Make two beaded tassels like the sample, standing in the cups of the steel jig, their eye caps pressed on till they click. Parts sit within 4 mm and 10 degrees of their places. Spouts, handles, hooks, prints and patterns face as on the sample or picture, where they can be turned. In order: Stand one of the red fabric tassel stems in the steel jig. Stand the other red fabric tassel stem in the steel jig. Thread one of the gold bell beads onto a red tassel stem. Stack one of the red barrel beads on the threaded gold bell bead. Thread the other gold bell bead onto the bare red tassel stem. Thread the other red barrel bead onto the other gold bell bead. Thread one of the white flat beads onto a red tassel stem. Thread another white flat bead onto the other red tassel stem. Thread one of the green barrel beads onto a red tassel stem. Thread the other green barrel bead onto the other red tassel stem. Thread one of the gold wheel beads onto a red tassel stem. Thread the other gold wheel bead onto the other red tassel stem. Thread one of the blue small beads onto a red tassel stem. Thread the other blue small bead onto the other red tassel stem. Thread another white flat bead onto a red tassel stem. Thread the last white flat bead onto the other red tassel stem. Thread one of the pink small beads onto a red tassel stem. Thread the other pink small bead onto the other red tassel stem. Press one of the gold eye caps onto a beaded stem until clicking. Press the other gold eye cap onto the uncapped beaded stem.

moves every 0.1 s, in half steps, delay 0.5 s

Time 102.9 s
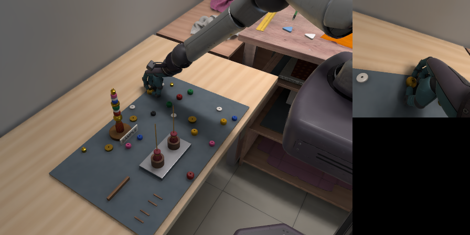C543 R472687481479597484440500580014t517526607i518566608m506543574r490540566l479539559e559575443

Rt500506498i501492498m500500497r500500497
Rm500500497r500500497l501501497
Ri501492497m500500497r500500497
Rm500500497r500500497l500500498
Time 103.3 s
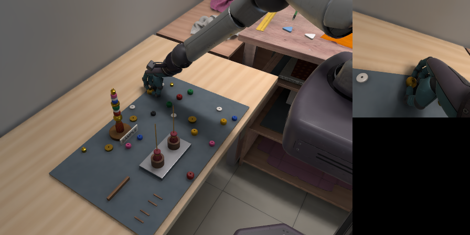C543 R472687481479597484440500580013t517527606i518565607m506543572r490540564l479539558e559575443

Rm500500497l500500498
Rm500500497r500501497l500500498
hold
R502498496m500501498l500501498
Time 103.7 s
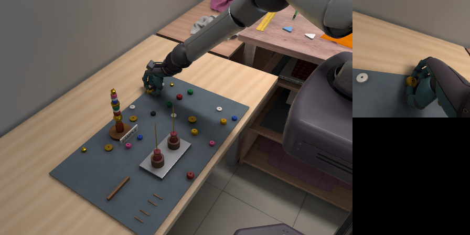C543 R472686481479597484440500580012t517527606i517565608m506543569r490540561l479540555e559575443

R503490495500504500500
R505476490500508500500m500501498r499501499
R515454474500514500500
R526428451500518500500
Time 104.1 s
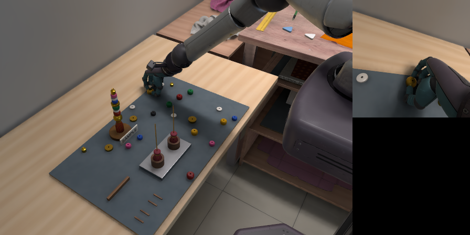C543 R472686481479597484440500580012t517527607i517565608m506543565r491541558l479540552e559575443

R536408429501522502500m500501500r500502499l500501500e601476522
R543400412501522502500e597470517
R548402400501520502500e589472511
R550406393500520500500e575466507
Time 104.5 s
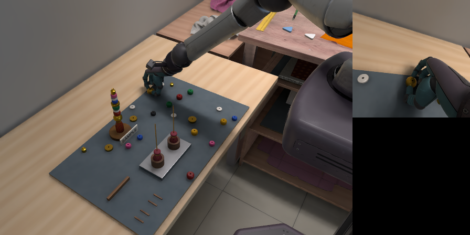C543 R473684480479597485443501582013t517527607i517565608m506544563r490541557l479541551e564575444

R551414387500518500500e561472503
R551418385500518500500e547470502
R551424382499518498500e533474501
R551428379499518498500e521480500
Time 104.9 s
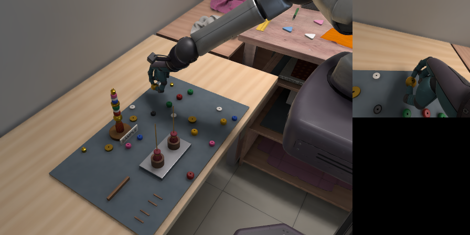C543 R479669467477597488454500589013t517527607i517565608m506545563r490543556l478542551e580571447

R550432375499518498500e506484500
R548436372499518498500e494490502
R545442369499520498500e469502501
R541452367499522498500e448516500
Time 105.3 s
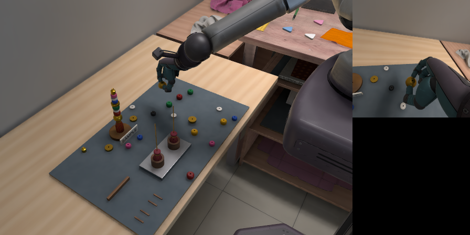C543 R487654449475596491464499593013t517527607i517565608m506545563r490543556l478542551e590566448

R534470381499524498500e432530498
R522490407500522497500e428538496
R513502439500516497500e442534494
R507506465
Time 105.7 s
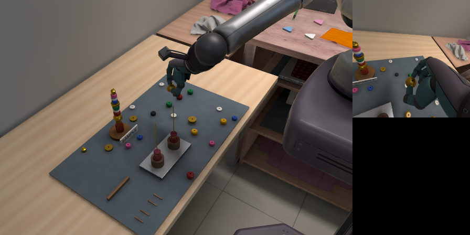C543 R495643429474596494475499597013t517527607i517565608m506545563r490543556l478542551e590564448

R504504483499504498500
hold
hold
hold
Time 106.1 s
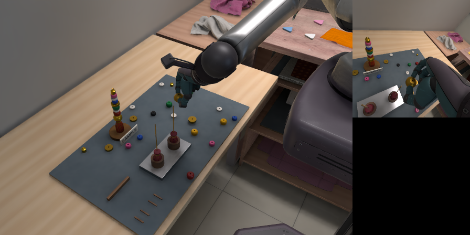C543 R499640413474596497487499599013t517527607i517565608m506545563r490543556l478542551e580569448

hold
R490500498
R480500499
R473502497
R478506496
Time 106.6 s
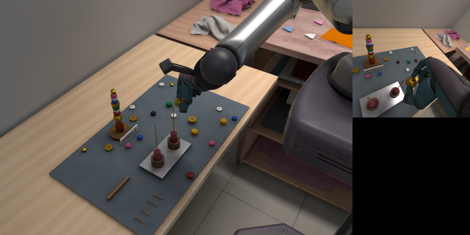C543 R500640411474597497489500599013t517527607i517565608m506545563r490543556l478542551e578571447

R486508496
R493508498
R499510498
R500516500
R502532499500500503500e507522499
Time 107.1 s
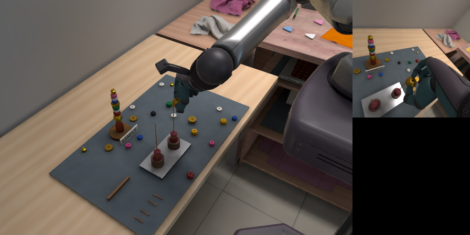C543 R496641411474597497489500599013t517527607i517565608m506545563r490543556l478542551e574571447

R502548499499500508500
R503562500499500511500
R504572499499500511500
R503576500499500511500e511544491
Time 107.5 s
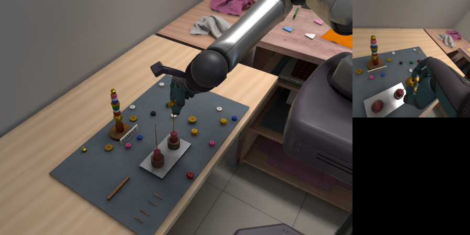C543 R495642411474597497489500599013t517527607i517565608m506545563r490543556l478542551e573572447

R503576497499500508500e509546489
R502570499e504542489
R502562499e499534490
R502548499
